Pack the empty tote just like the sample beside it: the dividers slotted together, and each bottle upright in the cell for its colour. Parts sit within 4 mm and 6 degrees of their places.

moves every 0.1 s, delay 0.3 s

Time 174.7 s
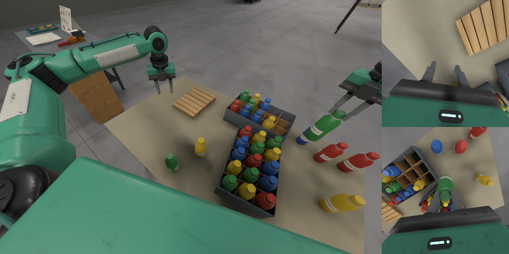C551 R616573327500600499548499412028e650523240 L467594380500600500599500516048e383550340 E518551

R491505511e493501516
R497503504e497501507
R500500500
hold
hold
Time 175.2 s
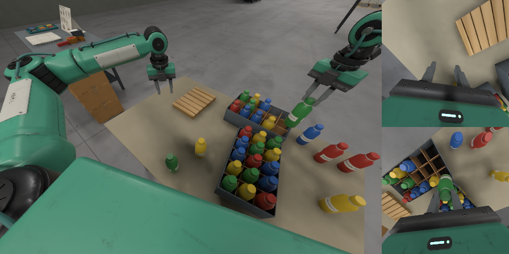C551 R605575343501600500548500412028e643520256 L467594380500600500599500516048e384550339 E518551

hold
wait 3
R501499498
hold
hold
R499498499
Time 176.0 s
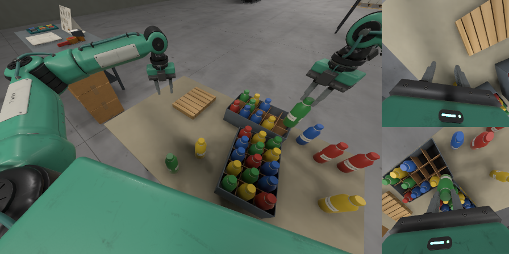C551 R605575343500600500548500412028e642520257 L467594380500600500599500516048e383550339 E518551

R499500499
R501512501
R502525503
R502536502
R501540500e502515507
R500543499e502517507
